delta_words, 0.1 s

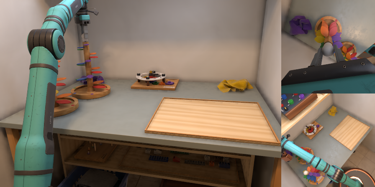R -341 92 1424, 0 100 1, 55 1 -83, 36. Base. Camera 456, -1 31 95, 100 4 0

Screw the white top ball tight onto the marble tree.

R down 2 cw 26 close 6 B500500500
